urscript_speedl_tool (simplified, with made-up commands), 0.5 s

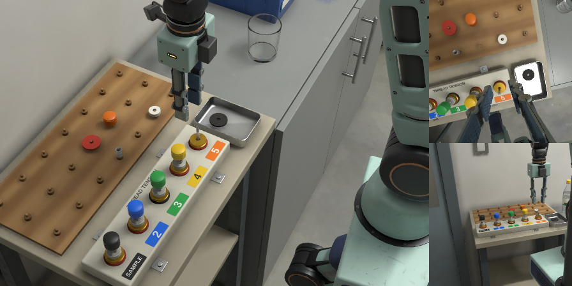R -41 836 824, 0 100 1, 47 -1 88, 36. Camera 961, 1 76 65, 100 -1 0

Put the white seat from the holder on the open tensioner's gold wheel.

speedl(in_tool([0.170, 0.057, 0.068, 0.00, 0.00, 0.00]), a=5)
rq_move(188)
